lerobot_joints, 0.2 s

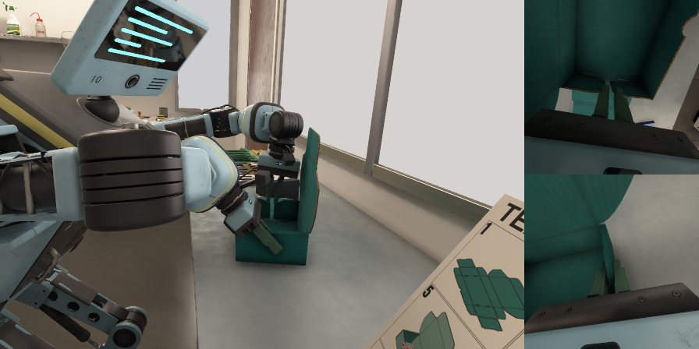R joints 142 32 -106 124 52 -82 102, 553 -110 43, 70 -4 -72, -5 -100 0, 10. L joints 138 24 -93 83 106 -97 -34, 556 115 69, -12 0 -99, -99 7 12, 10. Torso joints 250. Base. Camera 497 -709 351, 3 97 -25, 100 -2 5
{"right_j1.pos": 142.4, "right_j2.pos": 31.6, "right_j3.pos": -106.0, "right_j4.pos": 124.5, "right_j5.pos": 52.5, "right_j6.pos": -82.3, "right_j7.pos": 101.8, "right_grip.pos": 9, "left_j1.pos": 138.4, "left_j2.pos": 24.5, "left_j3.pos": -92.6, "left_j4.pos": 83.5, "left_j5.pos": 106.4, "left_j6.pos": -97.0, "left_j7.pos": -34.1, "left_grip.pos": 9, "t1.pos": 249.9, "forward.pos": 0.0, "left.pos": 0.0, "turn_left.pos": 0.0}

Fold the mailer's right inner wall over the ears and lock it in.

{"right_j1.pos": 140.7, "right_j2.pos": 31.5, "right_j3.pos": -107.0, "right_j4.pos": 123.7, "right_j5.pos": 51.4, "right_j6.pos": -81.7, "right_j7.pos": 101.7, "right_grip.pos": 7, "left_j1.pos": 137.7, "left_j2.pos": 24.5, "left_j3.pos": -93.0, "left_j4.pos": 83.5, "left_j5.pos": 106.1, "left_j6.pos": -96.6, "left_j7.pos": -34.3, "left_grip.pos": 12, "t1.pos": 249.4, "forward.pos": -0.2, "left.pos": 0.0, "turn_left.pos": 0.0}
